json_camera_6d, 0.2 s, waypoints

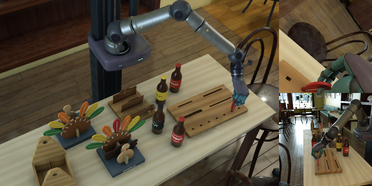R 490 42 1777, -23 74 63, 50 65 -58, 7, tips 15 36 125, 24 57 126, 6 59 125, -10 40 66, -21 39 60. Base. Camera 1401, 5 -68 -73
{"arm": {"position": [0.490, 0.042, 1.777], "rotation": [0.836, -0.179, 0.519, 0.496, 0.650, -0.575], "gripper": 0.007, "thumb": [0.015, 0.036, 0.125], "index": [0.024, 0.057, 0.126], "middle": [0.006, 0.059, 0.125], "ring": [-0.010, 0.040, 0.066], "little": [-0.021, 0.039, 0.060]}, "base": [0.000, 0.000, 0.000]}

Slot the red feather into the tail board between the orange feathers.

{"arm": {"position": [0.490, 0.049, 1.785], "rotation": [0.836, -0.179, 0.519, 0.496, 0.650, -0.575], "gripper": 0.000, "thumb": [0.015, 0.041, 0.125], "index": [0.024, 0.051, 0.126], "middle": [0.006, 0.054, 0.125], "ring": [-0.010, 0.041, 0.065], "little": [-0.021, 0.039, 0.060]}, "base": [0.000, 0.000, 0.000]}
